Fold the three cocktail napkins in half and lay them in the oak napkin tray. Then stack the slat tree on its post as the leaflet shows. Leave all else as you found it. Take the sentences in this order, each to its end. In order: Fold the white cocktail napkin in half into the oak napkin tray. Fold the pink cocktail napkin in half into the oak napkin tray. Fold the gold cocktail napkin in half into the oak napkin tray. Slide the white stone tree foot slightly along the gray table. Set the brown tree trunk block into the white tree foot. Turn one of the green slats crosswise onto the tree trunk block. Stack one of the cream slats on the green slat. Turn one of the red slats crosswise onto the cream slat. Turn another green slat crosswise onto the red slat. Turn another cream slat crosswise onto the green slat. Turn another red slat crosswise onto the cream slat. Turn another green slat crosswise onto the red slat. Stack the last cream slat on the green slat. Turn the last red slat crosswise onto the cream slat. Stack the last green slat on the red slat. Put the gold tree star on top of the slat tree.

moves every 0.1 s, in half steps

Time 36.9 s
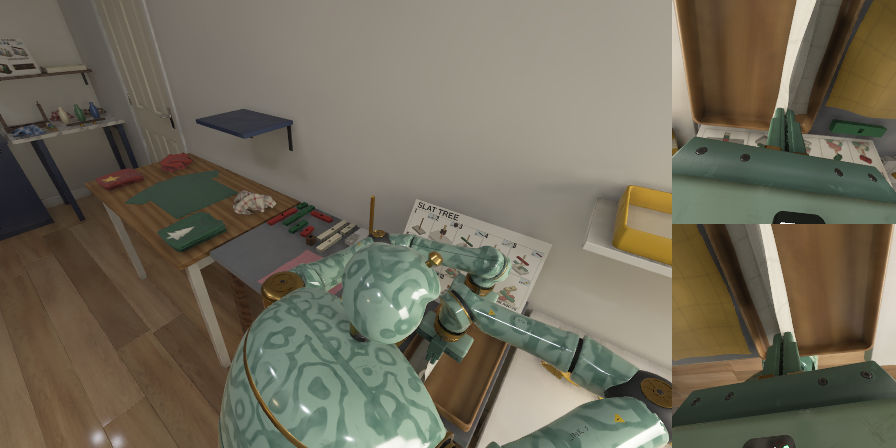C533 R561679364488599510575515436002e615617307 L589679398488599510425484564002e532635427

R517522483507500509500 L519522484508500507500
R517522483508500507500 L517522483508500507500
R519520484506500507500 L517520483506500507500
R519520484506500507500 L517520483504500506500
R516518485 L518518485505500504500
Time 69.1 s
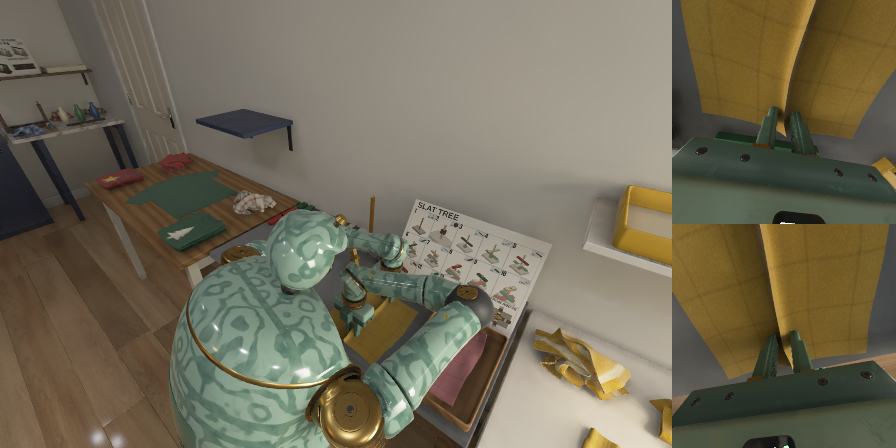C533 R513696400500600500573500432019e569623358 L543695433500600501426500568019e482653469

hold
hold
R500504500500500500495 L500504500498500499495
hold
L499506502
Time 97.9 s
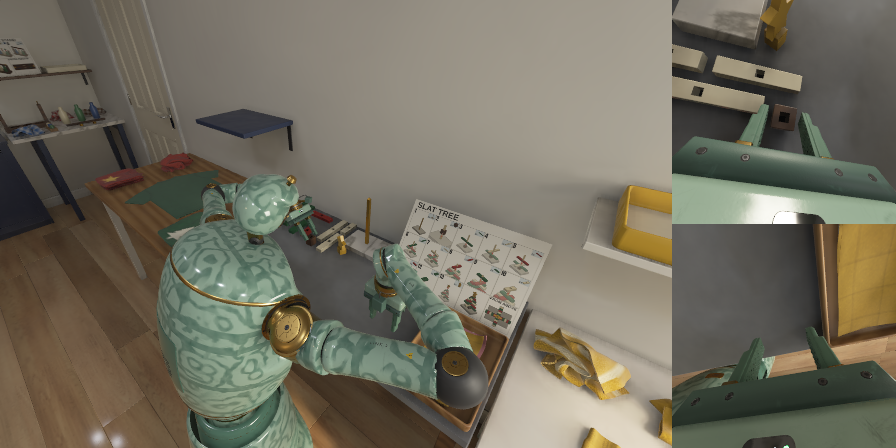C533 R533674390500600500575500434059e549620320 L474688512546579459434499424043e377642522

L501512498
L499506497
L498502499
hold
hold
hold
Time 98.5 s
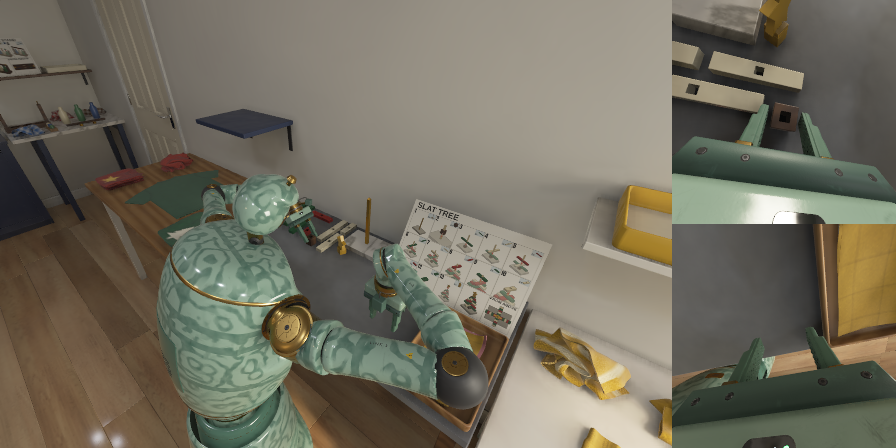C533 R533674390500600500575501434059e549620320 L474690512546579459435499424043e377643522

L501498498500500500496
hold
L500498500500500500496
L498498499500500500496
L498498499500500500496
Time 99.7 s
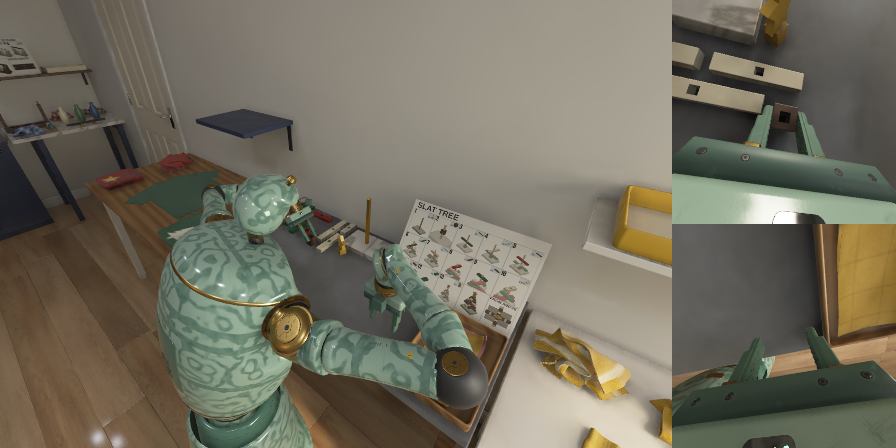C533 R533674390500600500575501434059e549620320 L474690512546579460435500424032e377643522

hold
hold
L500480500
L502456501500498500500
L510428502
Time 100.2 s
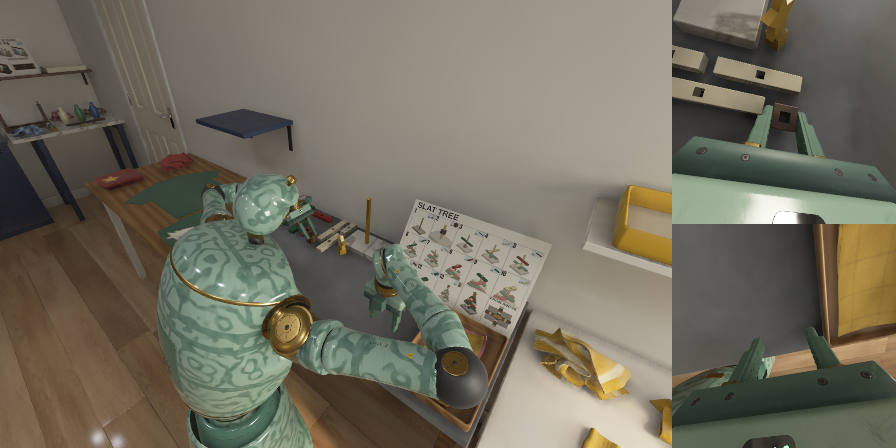C533 R533674390500600500575500434059e549620320 L474686512546579460435500424032e377642521

L516412502e516482508
L525408503e529480513
L533408502
L544412502
L551416500
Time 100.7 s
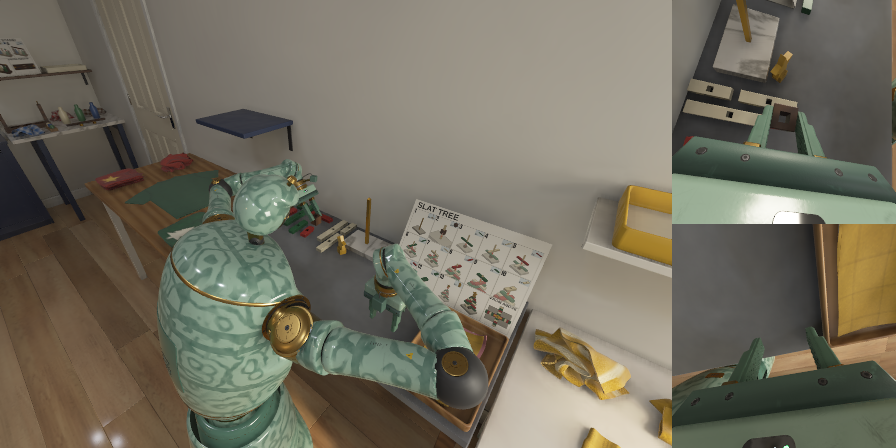C533 R533674390500600500575500434059e549620320 L481662513547579460435499424032e386637525

L556420498
L559422496
L564426494
L569430493
L571434492
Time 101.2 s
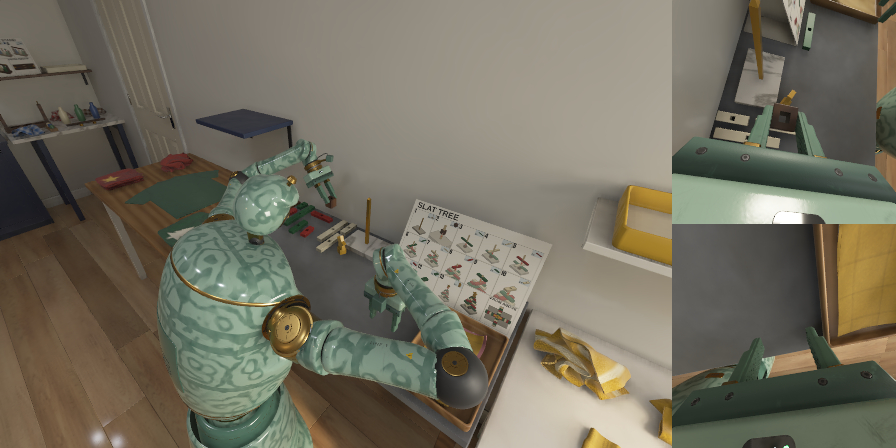C533 R533674390500600500575500434059e549620320 L498642512546579460435499424032e407630528

L574438489
L578442486
L579446482
L583456478
L584466474e581464466
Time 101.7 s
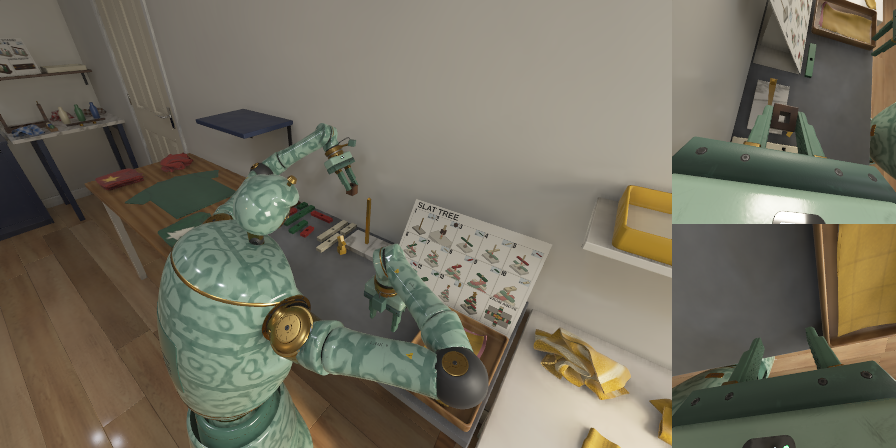C533 R533674390500600500575500434059e549620320 L518628508546579459435499424032e430620523

L574480474
L560492477
L540500483
L526502488501498498500
L511500493
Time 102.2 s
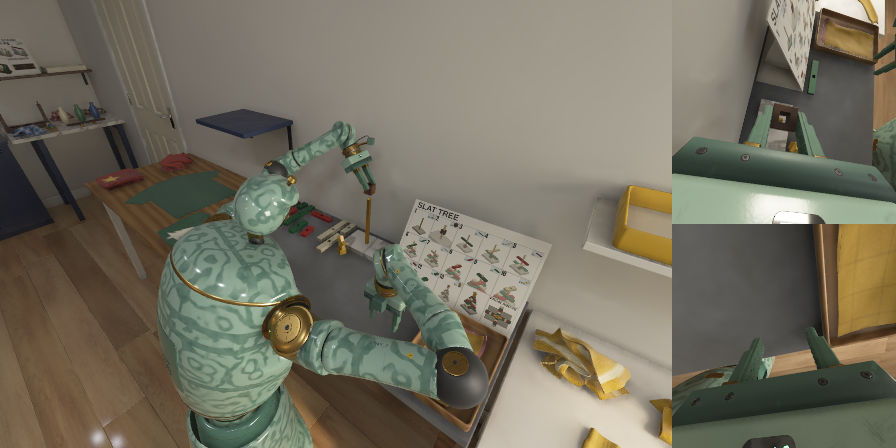C533 R533674390500600500575500434059e549620320 L532626503547579460435499424032e443616517

L503500499
hold
hold
hold
L496502499
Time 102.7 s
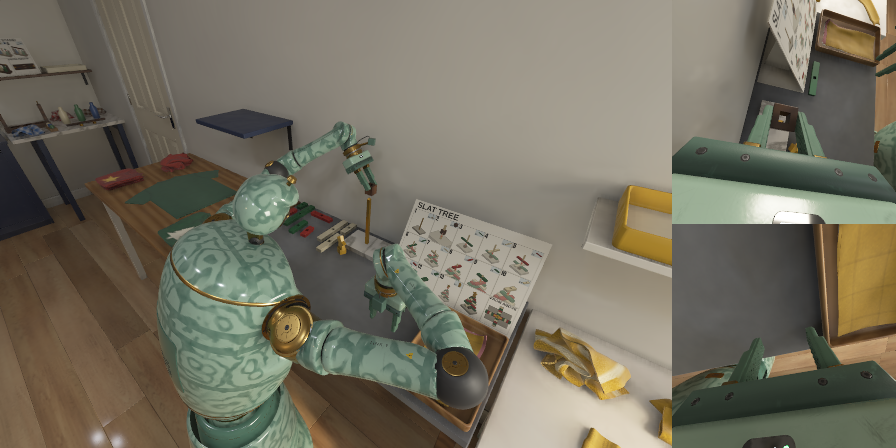C533 R533674390500600500575501434059e549620320 L533626503547579460436500423032e444616517

L496504500500502500500
L495508502
L495508502
L496510500
L496510499
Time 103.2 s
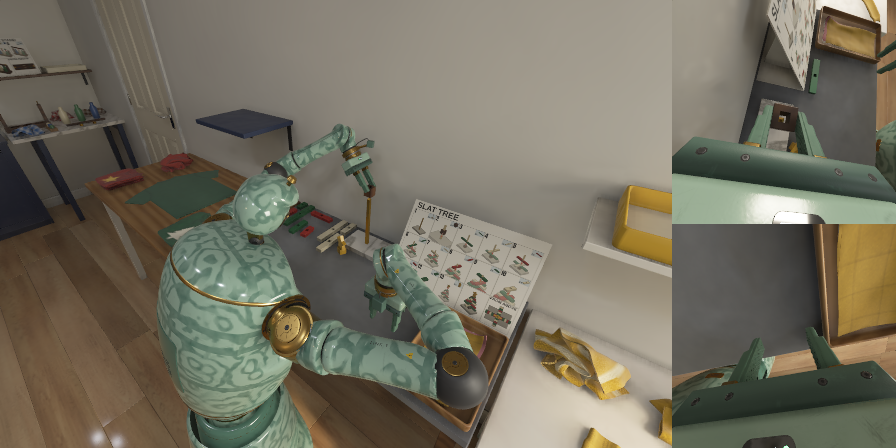C533 R533674390500600500575501434059e549620320 L532628503547579460435500424032e442618518

L498510499
L498510499
L498510499
L498510499
L498510499
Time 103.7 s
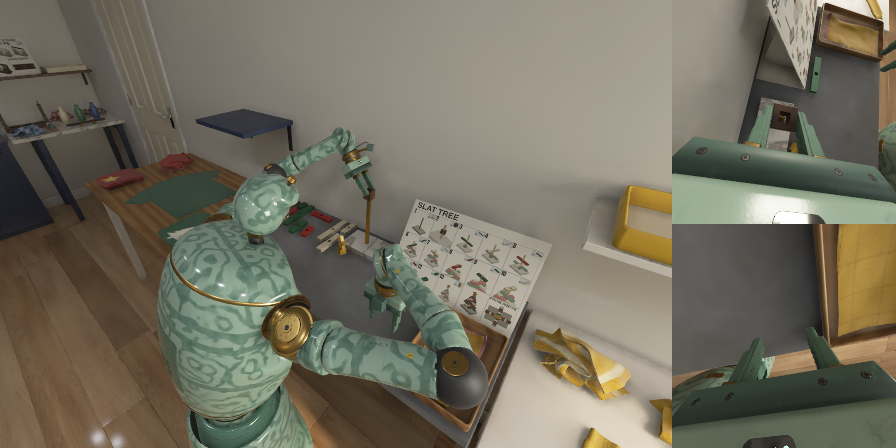C533 R533674390500600500575501434059e549620320 L532631503547579460435500424032e442620519

L498510499
L500510500
L500510500
L498510499
L498510499
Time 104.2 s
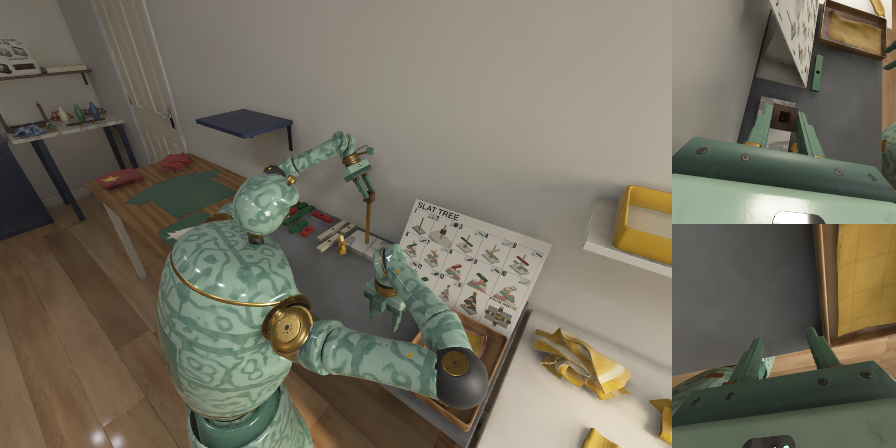C533 R533674390500600500575501434059e549620320 L532634503547579460435500424032e441622519

L499510497
L499510497
L498508499
L498506499
L500504500
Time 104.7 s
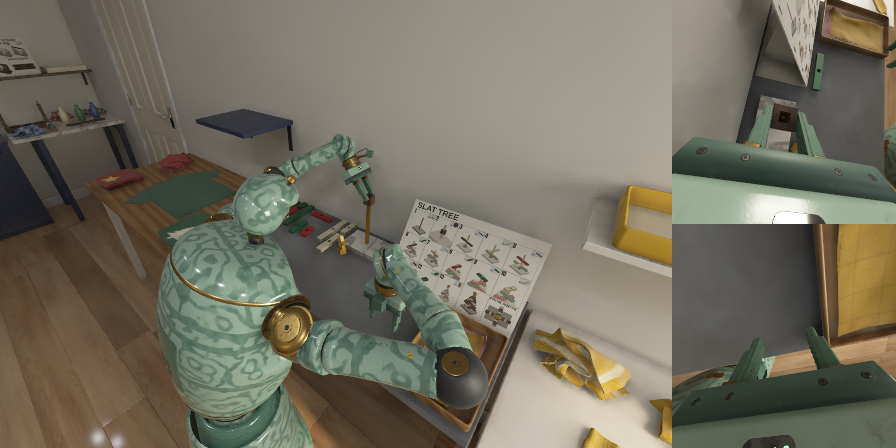C533 R533674390500600500575501434059e549620320 L532637503547579460435500424032e440624520

hold
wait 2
L498500499
L498506499
L498510499
L498510499
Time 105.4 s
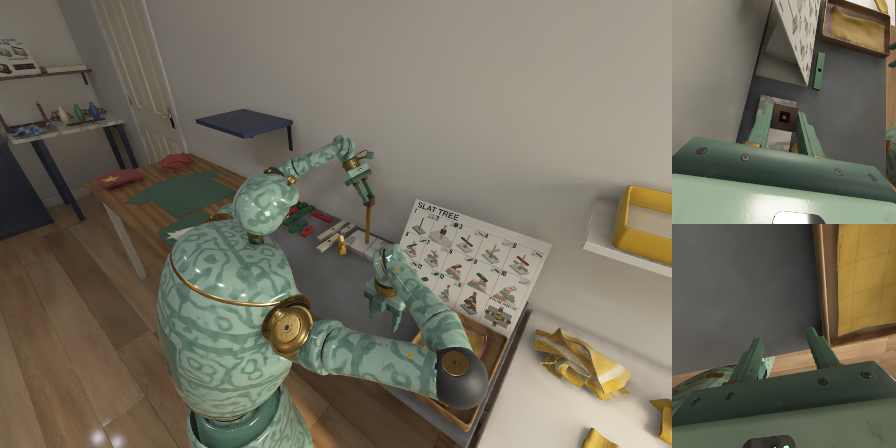C533 R533674390500600500575501434059e549620320 L532639503547579460435500424032e440625520

L498510499
L498510499
L498510499
L498510499
L499510497
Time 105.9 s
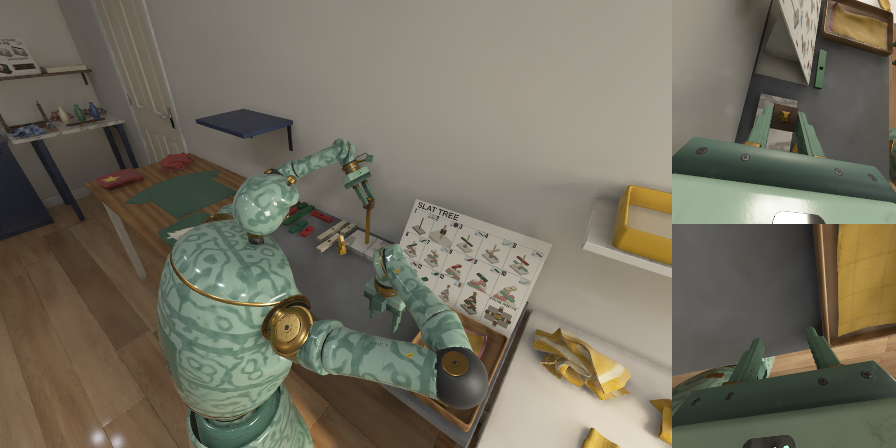C533 R533674390500600500575501434059e549620320 L532642503547579460435500424032e440626521

L499510497
L498510499
L500510500
L500510500
L498510499
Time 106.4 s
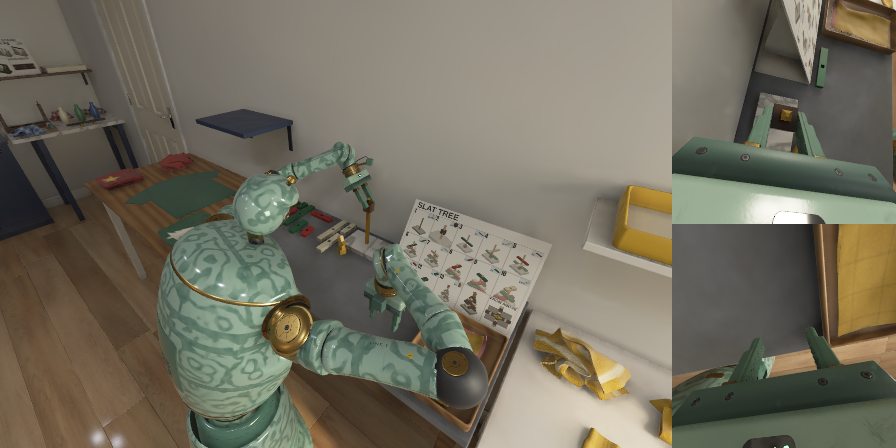C533 R533674390500600500575501434059e549620320 L532645503547579460435500424032e439628521

L498510499
L498510499
L498512499
L498510499
L498510499
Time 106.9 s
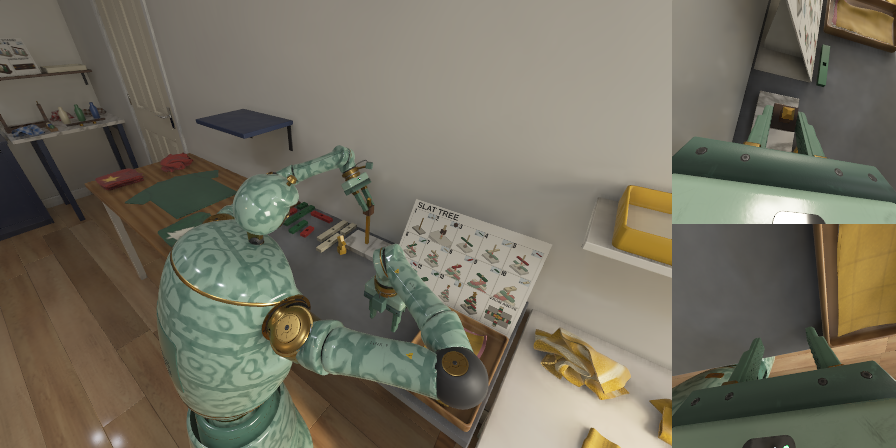C533 R533674390500600500575501434059e549620320 L532648503547579460435500424032e439630522

L500510500
L500512500
L498510499
L498510499
L498510499
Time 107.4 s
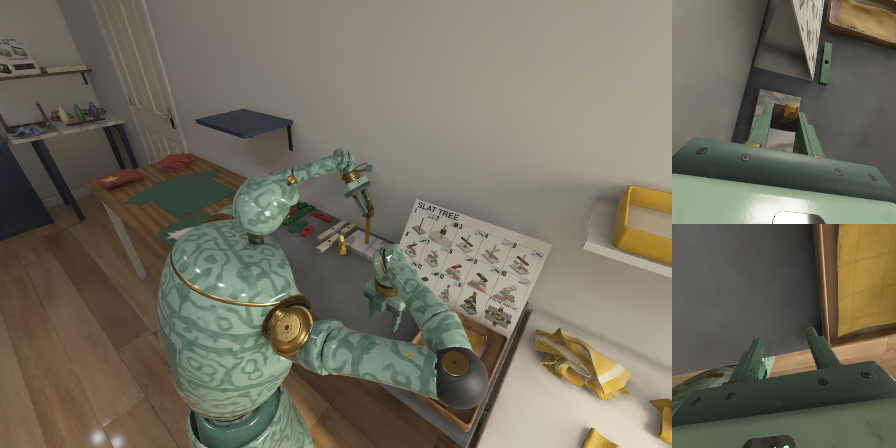C533 R533674390500600500575501434059e549620320 L532651503547579460435500424032e438632522

L499510497
L499510497
L498510499
L500510500
L500510500
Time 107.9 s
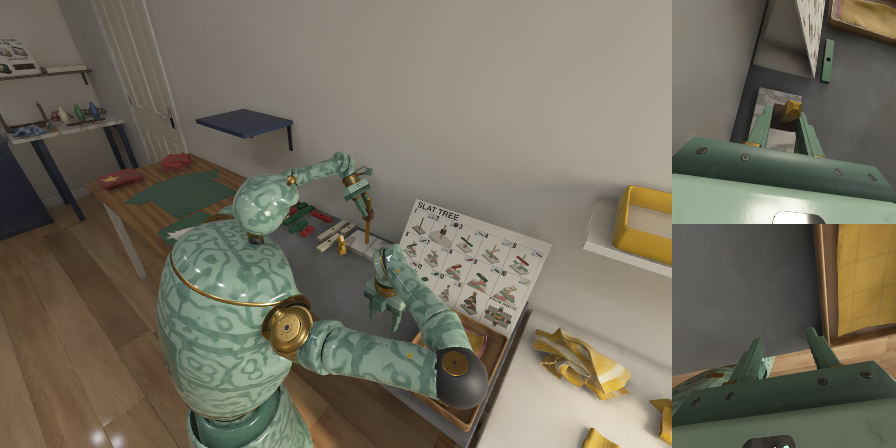C533 R533674390500600500575501434059e549620320 L532654503547579460435500424032e438634523

L498510499e497500501
L498510499e495500502
L498510499
L498510499
L498510499
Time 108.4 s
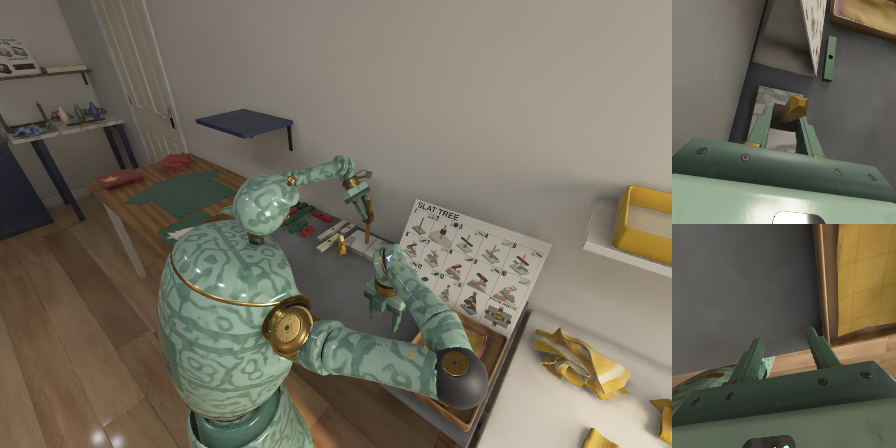C533 R533674390500600500575501434059e549620320 L532657503547579460435500424032e437635523

L498510499
L500510500
L500510500
L498510499
L498510499
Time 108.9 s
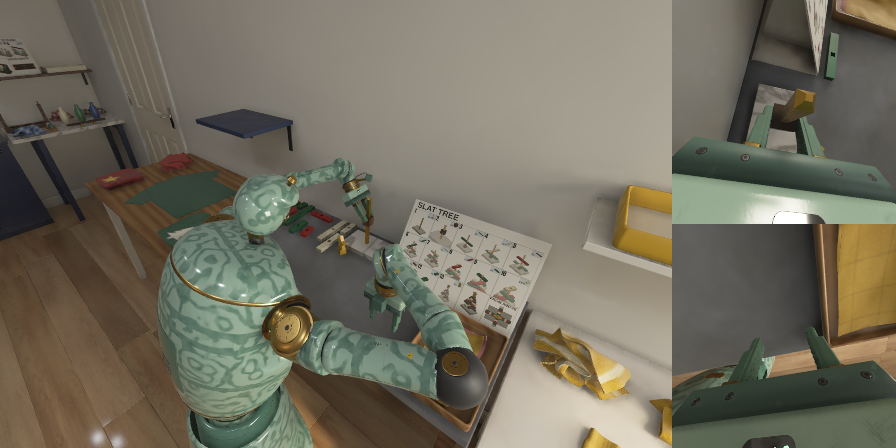C533 R533674390500600500575501434059e549620320 L532660503547579460435500424032e436637523

L498510499
L498510499
L498510499
L500510500
L500510500
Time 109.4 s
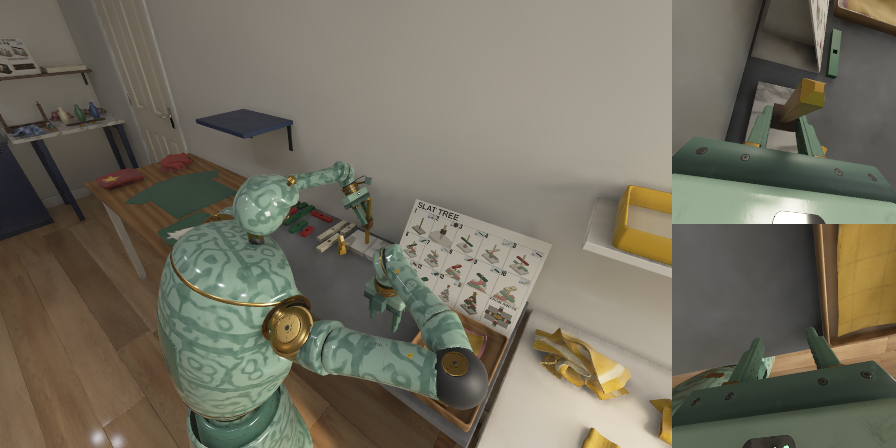C533 R533674390500600500575501434059e549620320 L532663503547579460435500424032e436638523

L499510497
L499510497
L498510499
L498510499
L498510499
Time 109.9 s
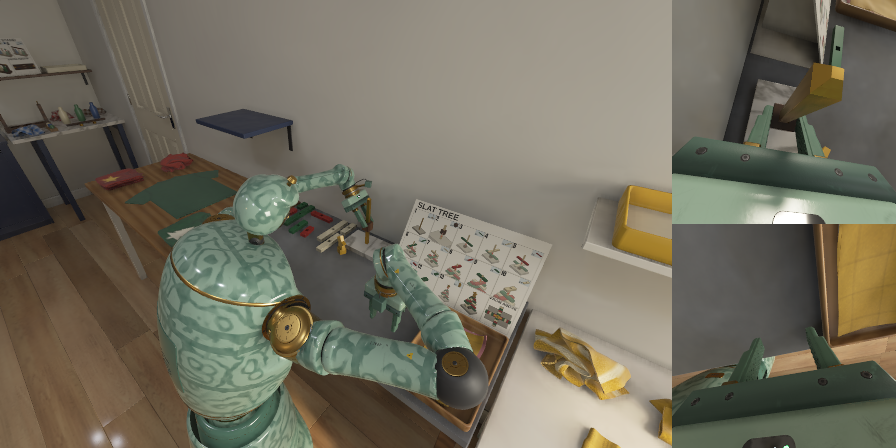C533 R533674390500600500575501434059e549620320 L532667503547579460435500424032e436640523

L500510500
L500510500
L499510497
L499510497
L498510499
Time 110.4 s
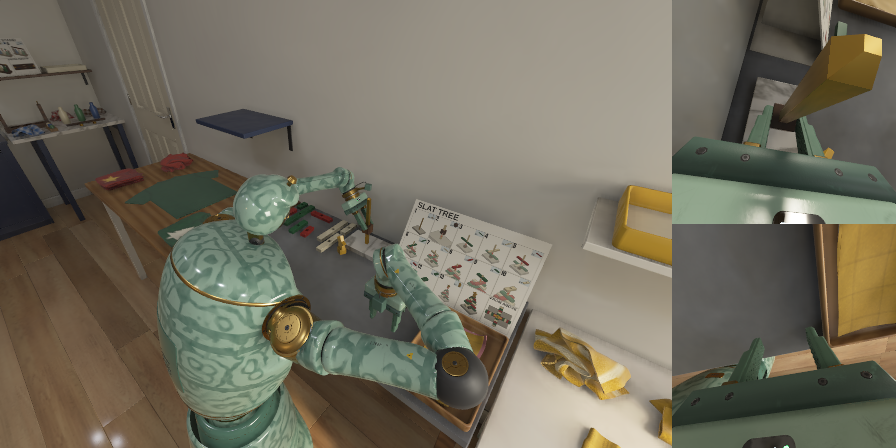C533 R533674390500600500575501434059e549620320 L532670503547579460435500424032e435642523

L498512499
L498510499
L498510499
L498510499
L500510500
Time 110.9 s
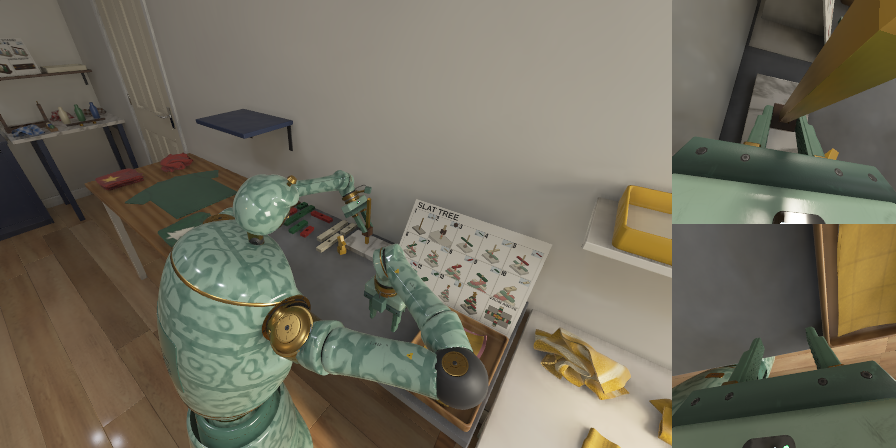C533 R533674390500600500575501434059e549620320 L532673503547579460435500424032e435643523

L500510500
L498510499
L498510499
L498510499
L498510499
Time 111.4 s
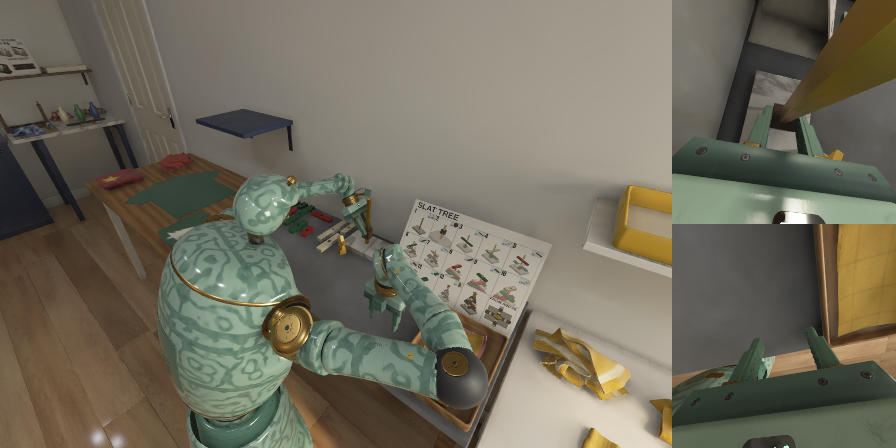C533 R533674390500600500575501434059e549620320 L532676503547579460435500424032e435645523

L498510499
L500510500
L500510500
L499510497
L499510497
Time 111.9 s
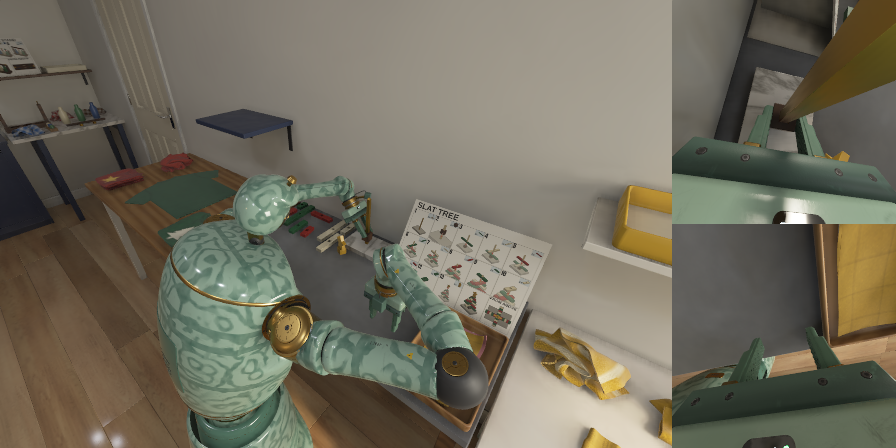C533 R533674390500600500575501434059e549620320 L532679503547579460435500424032e435647523

L498510499
L498512499
L498512499
L498510499
L498510499
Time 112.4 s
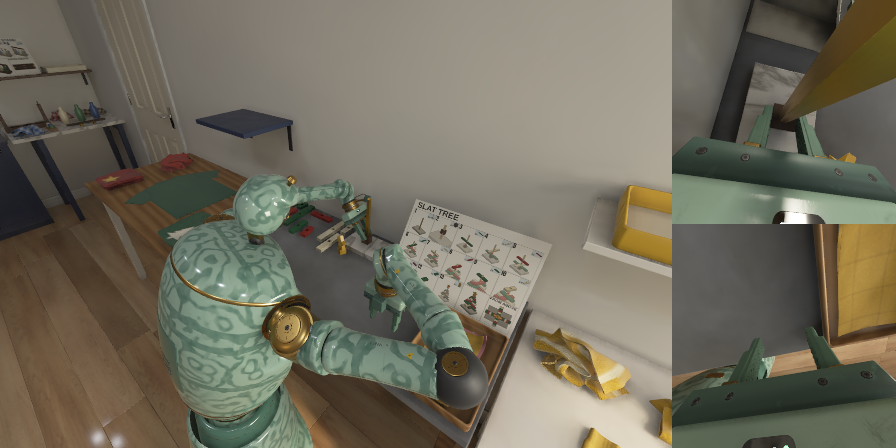C533 R533674390500600500575501434059e549620320 L532682503547579460435500424032e434649523

L498510499
L501510498
L501508498
L498506499
L500500500
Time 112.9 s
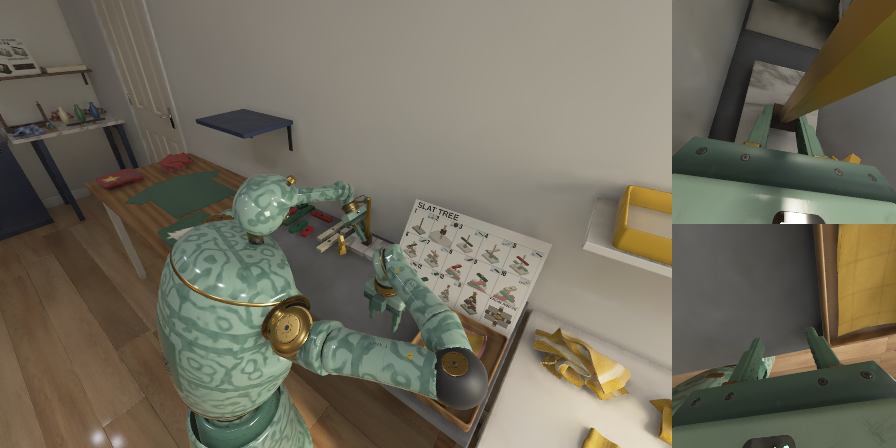C533 R533674390500600500575501434059e549620320 L532684503547578460435500424032e434650523

hold
hold
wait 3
L498500499500500500512
hold
hold
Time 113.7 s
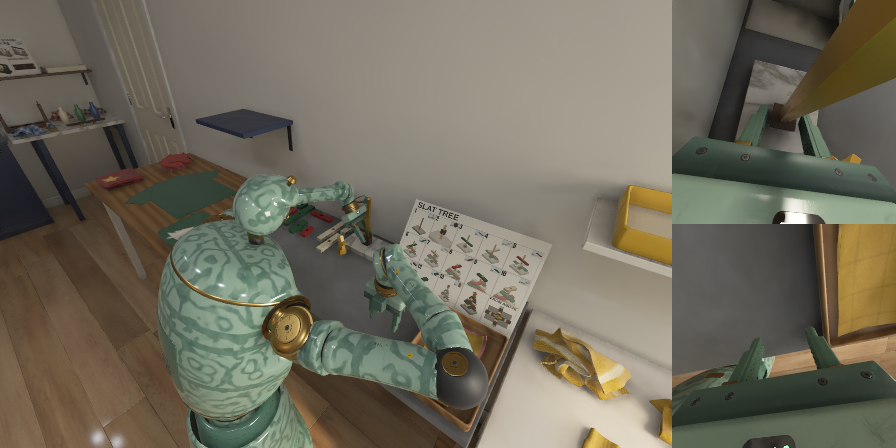C533 R533674390500600500575501434059e549620320 L532684503547579460435500424044e434650523

hold
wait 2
L486492510
L469484525
L450478541
L437478554500498500500
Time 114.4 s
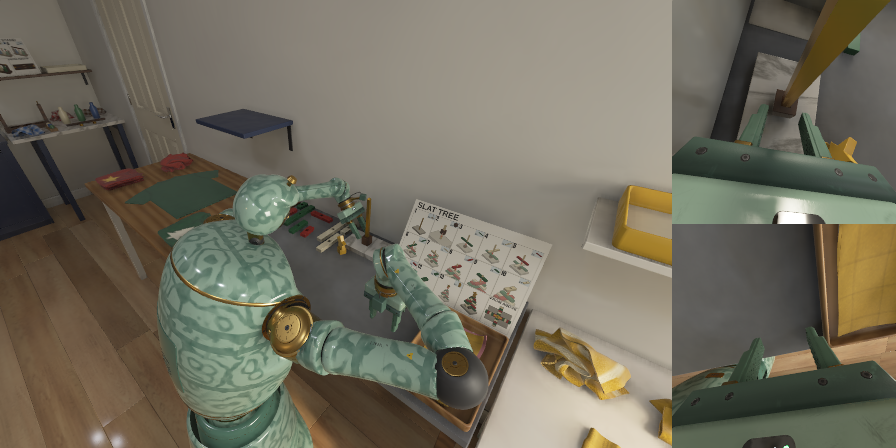C533 R533674390500600500575501434059e549620320 L526681508547579460435500424044e429649525

L430480557502490501500
L428482556501480503500
L432486550501472503500
L441488544501468503500
L447490540502468505500
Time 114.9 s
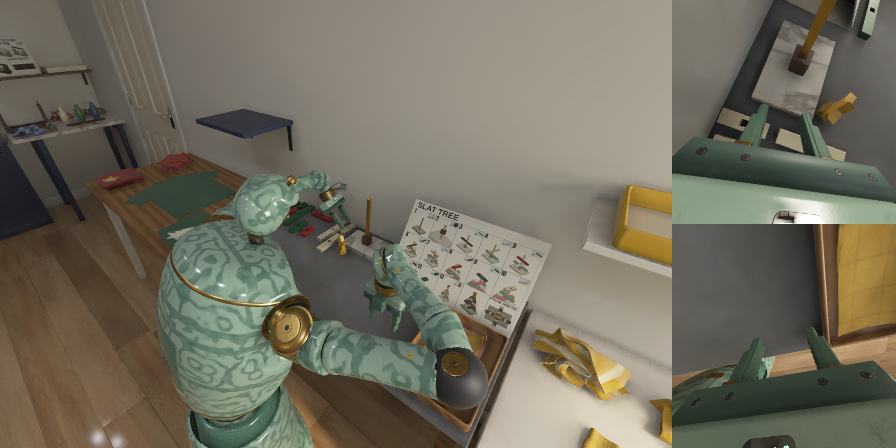C533 R533674390500600500575501434059e549620320 L509677522553580471451500413044e409646528

L451492535502468505500
L454494532500466504500
L454496532501466503500
L454496532501466503500
L453496534500466504497
